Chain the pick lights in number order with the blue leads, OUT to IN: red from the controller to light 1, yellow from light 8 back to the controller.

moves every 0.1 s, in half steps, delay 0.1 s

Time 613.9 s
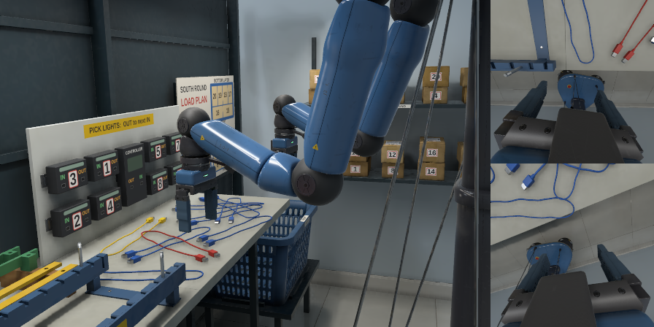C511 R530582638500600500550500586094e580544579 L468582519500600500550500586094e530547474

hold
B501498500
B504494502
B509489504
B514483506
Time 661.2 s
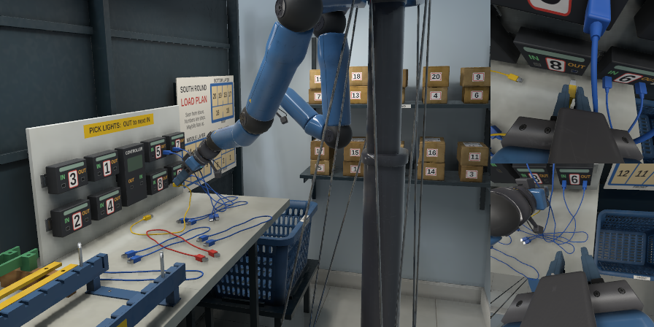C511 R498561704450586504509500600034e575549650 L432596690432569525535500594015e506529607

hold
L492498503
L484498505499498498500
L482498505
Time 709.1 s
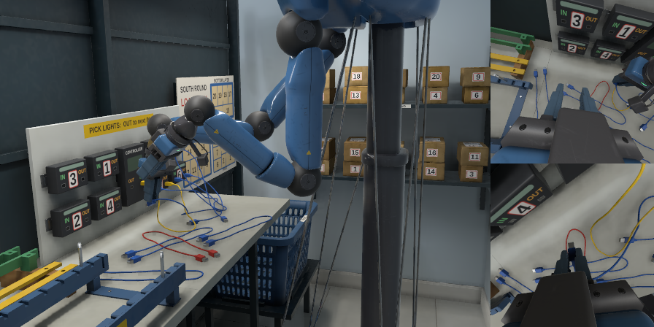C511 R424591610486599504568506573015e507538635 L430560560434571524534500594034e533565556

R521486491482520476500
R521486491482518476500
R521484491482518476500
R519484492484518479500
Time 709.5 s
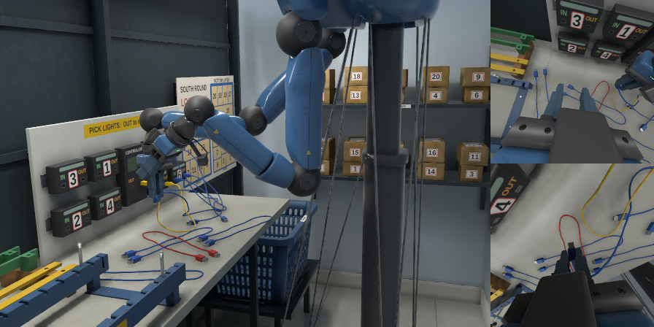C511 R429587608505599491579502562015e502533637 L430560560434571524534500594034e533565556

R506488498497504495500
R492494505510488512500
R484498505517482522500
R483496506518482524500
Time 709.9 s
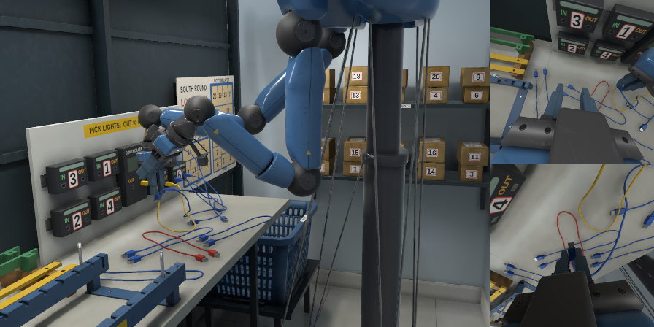C511 R428586609500600495576503565015e504535637 L430560560434571524534500594034e533565556

R483494506518480524500
R484494508518480524500
R483496506518482524500
R483496506518482524500
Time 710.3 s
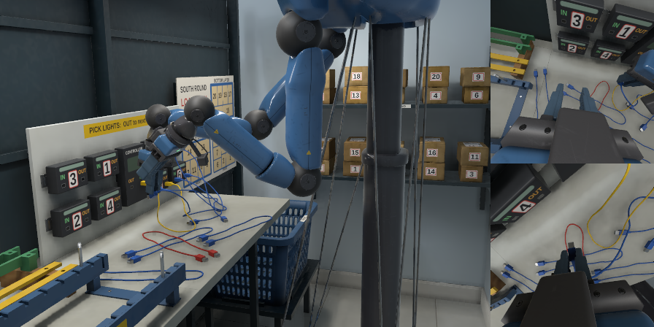C511 R424585610482598507565506576015e509539635 L430560560434571524534500594034e533565556

R482494505518482524500
R483494506517482522500
R482494505517480522500
R482496505518480524500
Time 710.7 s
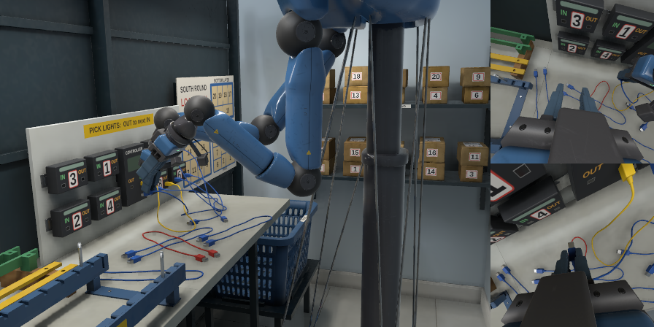C511 R421584612465593515553506584015e513542634 L430560560434571524534500594034e533565556

R480496506518482524500
R480500506518482524500
R476512506517482522500
R470526510515484519500
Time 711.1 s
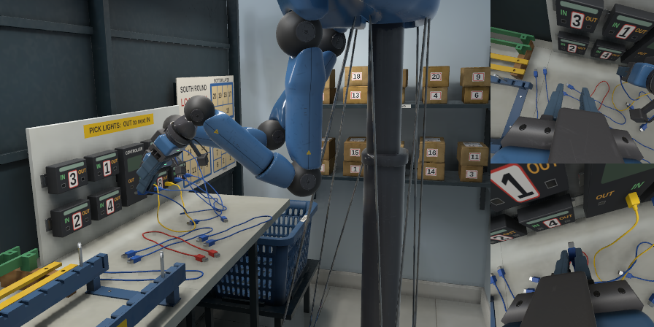C511 R415584613445581522538501592015e519547634 L430560560434571524534500594034e533565556

R467546512508492512500
R467560512
R473546510
R479524509
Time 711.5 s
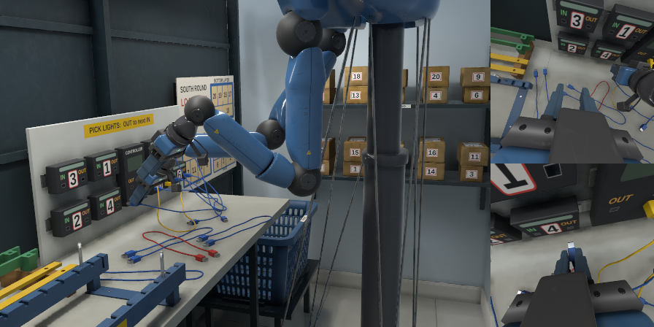C511 R408595615440577522535500594015e516545635 L430560560434571524534500594034e533565556

R484510505500500500500
R491502504
hold
R500500500
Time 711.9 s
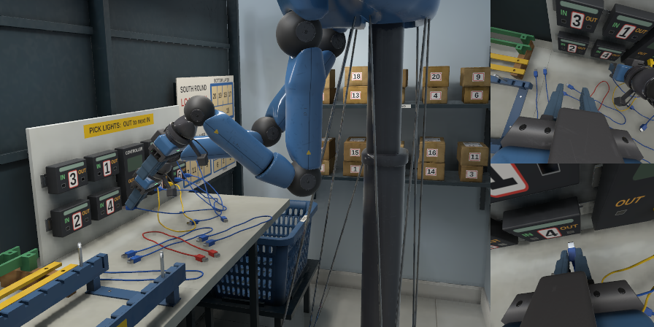C511 R406596616440577522535500594015e514543635 L430560560434571524534500594034e533565556

hold
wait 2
R492496505
R482494512499498498500
R477496512
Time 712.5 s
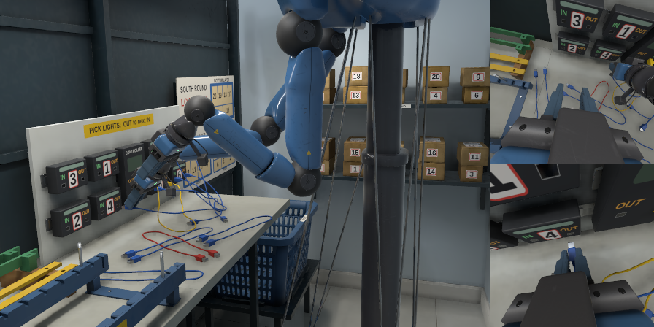C511 R404596617440577522534500594015e514543635 L430560560434571524534500594034e533565556

R478498510
R481500508
R480498506
R478500507501500504500
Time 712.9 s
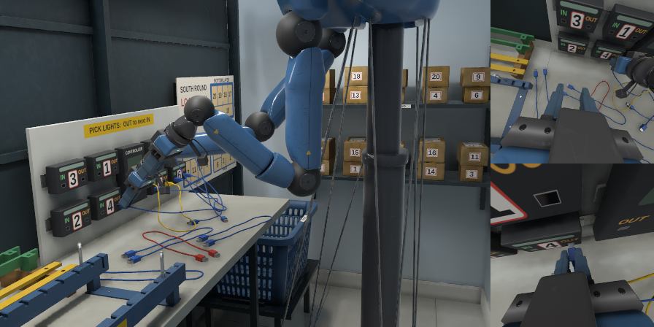C511 R400596619441578522534500594015e509539635 L430560560434571524534500594034e533565556

R475502509
R477502508
hold
hold
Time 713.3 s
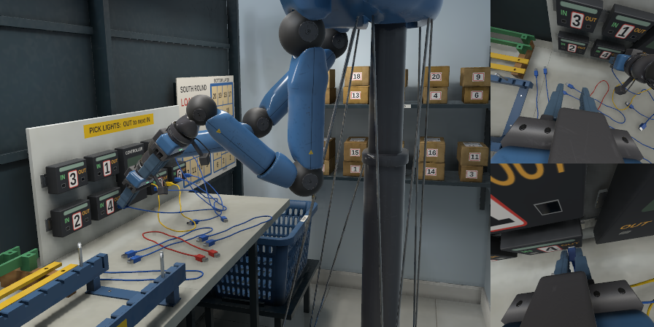C511 R398596620440577522534500594015e506536634 L431559560434571524534500594034e533565556

hold
R494498502499500503500
R503496498500500500500
R505496497499500498500
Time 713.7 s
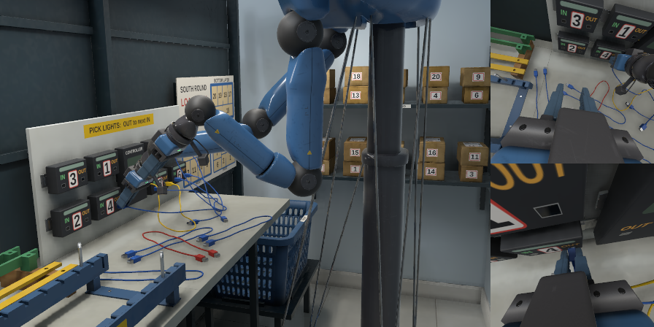C511 R398596620441577522534500594015e506537635 L430560560434571524534500594034e533565556

hold
hold
hold
R491500504501500504500
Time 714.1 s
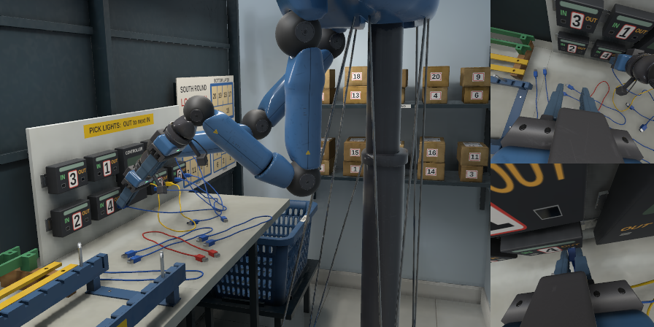C511 R398596620441578521534500594015e507537635 L430560560434571524534500594034e533565556

R478502507503500508500
R477502508
hold
hold
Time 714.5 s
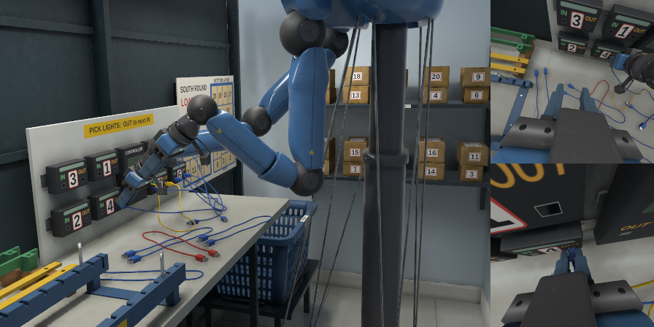C511 R398596620440577522534500594015e505535634 L432559560434571524534500594034e534565556

R492500503498498501500
R503496498499498498500
R505496497
hold
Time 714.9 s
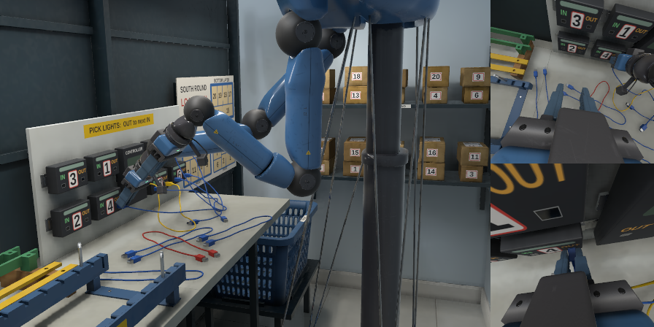C511 R398596620441578521534500594015e507537635 L429560560434571524534500594034e533565556

hold
R503496498500500500511
hold
hold
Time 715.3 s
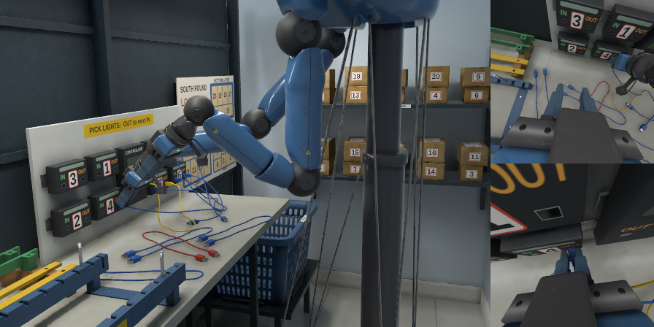C511 R398596620441578521534500594015e507537635 L430560560434571524534500594034e533565556

hold
hold
hold
R503498501500500500508
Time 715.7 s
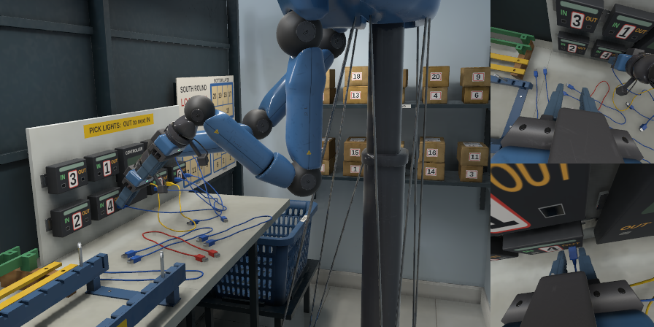C511 R399595619441578521534500594026e507537635 L430560560434571524534500594034e533565556

R521480499500498500500
R544464495500492500500
R559478507498480501500
R565502520498470501500
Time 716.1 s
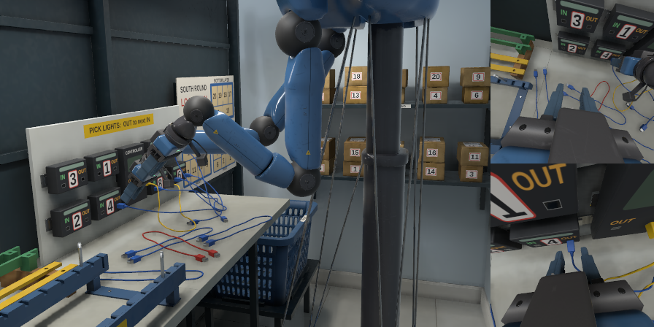C511 R405591619440578518529500596034e513543636 L430560560434571524534500594034e533565556

R565516527501466502500
R561522527501466502500
R558524527500466500500
R558524527500464500500
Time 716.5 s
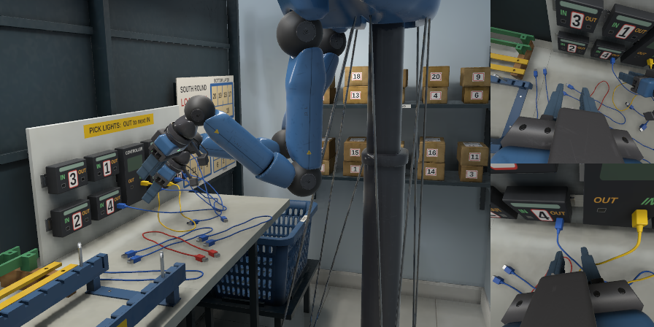C511 R421595625437577500500500600034e534557648 L430560560434571524534500594034e533565556

R558522527500464500500
R560522526500466500500
R560522526501466502500
R560522526501464502500
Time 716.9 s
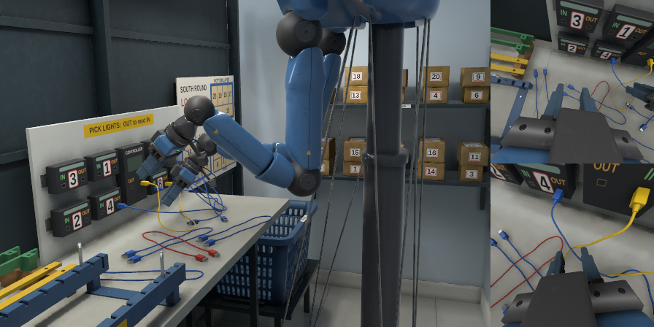C511 R432599630438577485477500597034e545561653 L430560560434571524534500594034e533565556

R560522526500464500500
R562522526500466500500
R562522526500466500500
R559522524500468500500
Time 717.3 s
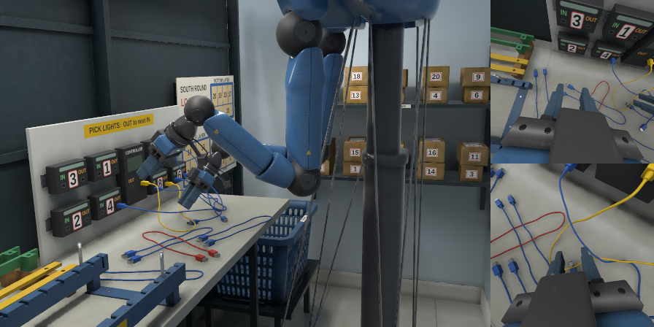C511 R448605637445577467449500586034e560564657 L430560560434571524534500594034e533565556

R546518520500474500500
R531512515500482500500
R520506509500488500500
R512504504
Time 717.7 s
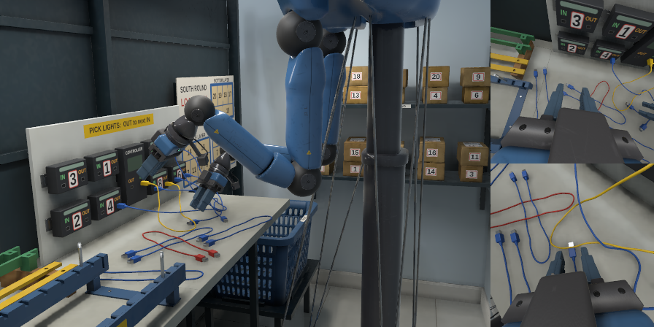C511 R455607640450576459436500577034e564564658 L430560560434571524534500594034e533565556

R506502501502498499500
hold
R500500500
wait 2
R491520494
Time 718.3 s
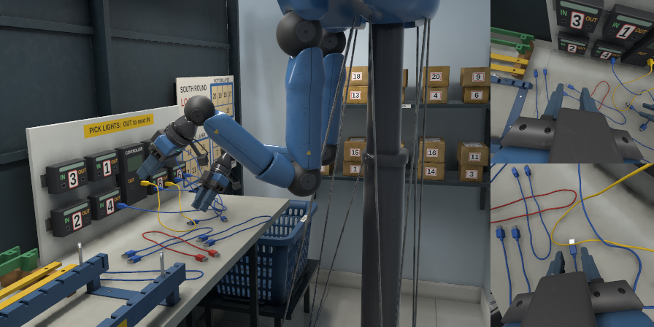C511 R456608640451577459436500577034e565565658 L430560560434571524534500594034e533565556

R484540486
R484538486
R488526489
R494514494
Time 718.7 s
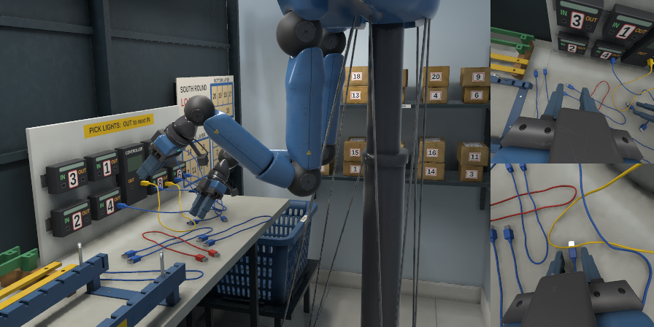C511 R454614638451577459436500577034e562564658 L430560560434571524534500594034e533565556

hold
hold
R501498502500500500466
hold
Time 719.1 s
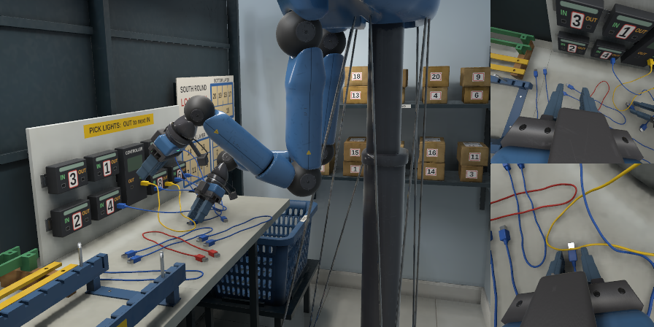C511 R453616638451577459436500577034e561564658 L430560560434571524534500594034e533565556

R500500500
hold
hold
hold
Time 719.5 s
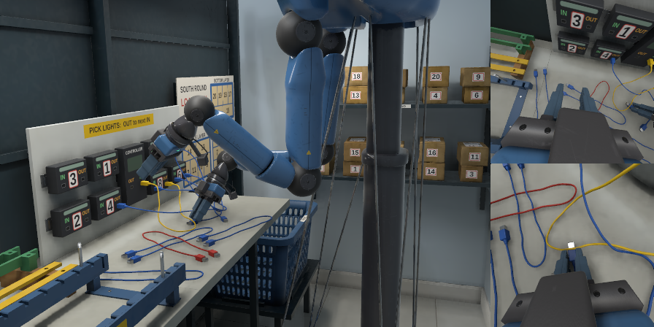C511 R453616638451577459436500577015e561564658 L430560560434571524534500594034e533565556

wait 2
R521484517
R540462532
R532432524
R513408513500502500500
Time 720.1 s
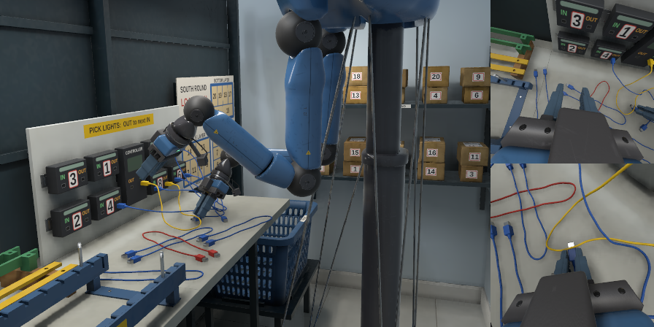C511 R457612641451577459436500577015e566565658 L430560560434571524534500594034e533565556

R494400513500510500500
R482406516500518500500
R472422523500526500500
R468440528500534500500
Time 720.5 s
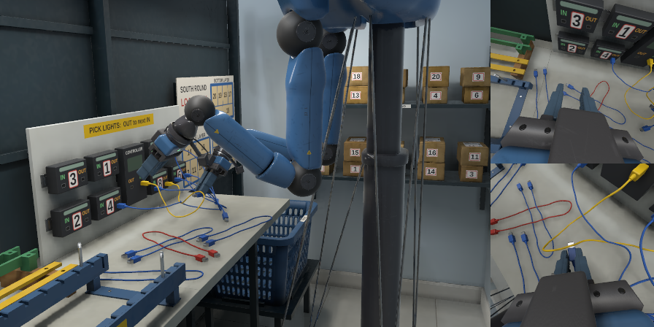C511 R457592645448577463442500581015e565565658 L430560560434571524534500594034e533565556

R466458529500536500500
R466466529500536500500
R466470529500536500500
R468472528500536500500
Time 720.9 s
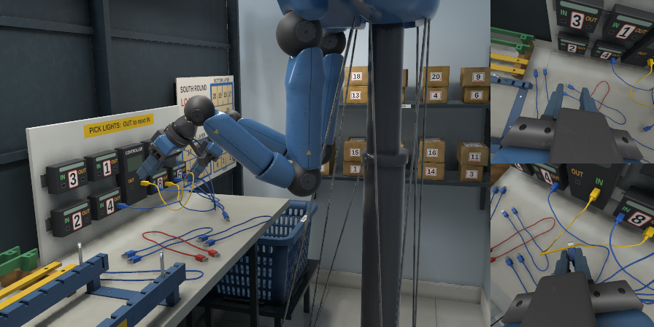C511 R449580652440577480469500595015e558564658 L430560560434571524534500594034e533565556

R468474528500536500500
R469474530501536502500
R469474530501536502500
R471474528500536500500
